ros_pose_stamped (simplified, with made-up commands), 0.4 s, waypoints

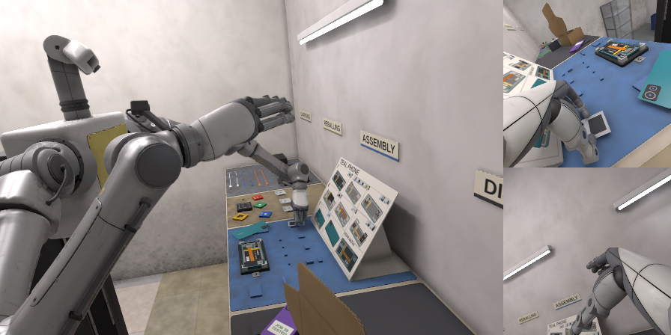R 508 -222 553, 36 90 -24, 88 -24 41, 104, tips 9 -10 133, 25 112 135, 7 113 135, -11 113 131. L 628 382 11, -14 0 -99, 1 100 0, 23, tips 14 -15 123, 19 -62 125, 7 -47 75, -11 -44 67. Base. Camera 512 -777 628, -3 96 -28, 99 0 -13
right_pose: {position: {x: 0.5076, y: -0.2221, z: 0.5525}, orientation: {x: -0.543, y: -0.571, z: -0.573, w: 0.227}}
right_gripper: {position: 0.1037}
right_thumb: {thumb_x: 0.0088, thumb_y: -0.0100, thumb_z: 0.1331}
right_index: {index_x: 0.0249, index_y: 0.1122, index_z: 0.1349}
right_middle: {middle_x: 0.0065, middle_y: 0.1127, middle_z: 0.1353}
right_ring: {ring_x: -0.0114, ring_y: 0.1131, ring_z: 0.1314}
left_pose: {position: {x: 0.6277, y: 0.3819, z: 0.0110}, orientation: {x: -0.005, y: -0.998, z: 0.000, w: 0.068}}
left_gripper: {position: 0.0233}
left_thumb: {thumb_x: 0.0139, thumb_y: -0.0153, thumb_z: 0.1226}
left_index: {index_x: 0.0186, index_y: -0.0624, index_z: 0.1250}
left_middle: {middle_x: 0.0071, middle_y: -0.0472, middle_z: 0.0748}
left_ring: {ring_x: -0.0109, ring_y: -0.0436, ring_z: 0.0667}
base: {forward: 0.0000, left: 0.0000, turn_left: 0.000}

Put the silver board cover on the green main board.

right_pose: {position: {x: 0.5077, y: -0.2221, z: 0.5524}, orientation: {x: -0.542, y: -0.570, z: -0.573, w: 0.228}}
left_pose: {position: {x: 0.6270, y: 0.3820, z: 0.0138}, orientation: {x: -0.005, y: -0.998, z: 0.000, w: 0.069}}
left_gripper: {position: 0.0087}
left_thumb: {thumb_x: 0.0147, thumb_y: -0.0244, thumb_z: 0.1211}
left_index: {index_x: 0.0195, index_y: -0.0561, index_z: 0.1222}
left_middle: {middle_x: 0.0071, middle_y: -0.0477, middle_z: 0.0704}
left_ring: {ring_x: -0.0109, ring_y: -0.0440, ring_z: 0.0638}
base: {forward: 0.0000, left: -0.0001, turn_left: 0.000}
